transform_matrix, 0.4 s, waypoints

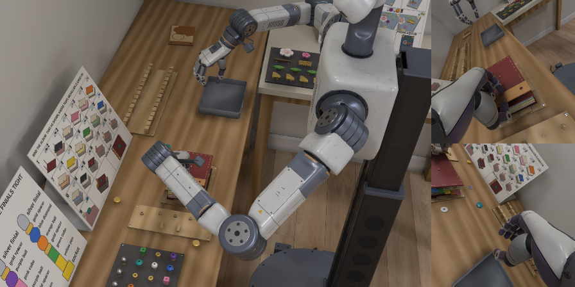R 456 -263 173, 0 0 -100, 87 50 0, 31, tips 15 24 124, 21 70 126, 4 70 125, -12 70 121, -27 72 109. L 460 121 82, -17 -5 -98, 1 100 -6, 11, tips 16 -28 106, 18 -63 109, 6 -45 65, -10 -42 58, -21 -42 52. Base. Camera 230 1342 1325, 9 -75 -66, -98 -17 6
right matrix: -0.499 0.867 -0.003 0.456 0.867 0.499 -0.001 -0.263 0.001 -0.004 -1.000 0.173; gripper: 0.031; thumb: 0.015 0.024 0.124; index: 0.021 0.070 0.126; middle: 0.004 0.070 0.125; ring: -0.012 0.070 0.121; little: -0.027 0.072 0.109
left matrix: -0.985 0.009 -0.174 0.460 0.019 0.998 -0.053 0.121 0.174 -0.056 -0.983 0.082; gripper: 0.011; thumb: 0.016 -0.028 0.106; index: 0.018 -0.063 0.109; middle: 0.006 -0.045 0.065; ring: -0.010 -0.042 0.058; little: -0.021 -0.042 0.052
base: 0.000 0.000 0.000

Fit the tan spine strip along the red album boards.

right matrix: -0.499 0.867 -0.003 0.456 0.867 0.499 -0.001 -0.263 0.001 -0.003 -1.000 0.172; little: -0.028 0.072 0.109
left matrix: -0.985 0.008 -0.173 0.460 0.018 0.999 -0.052 0.122 0.173 -0.054 -0.983 0.075; gripper: 0.000; thumb: 0.016 -0.030 0.105; index: 0.018 -0.058 0.107; ring: -0.010 -0.043 0.057
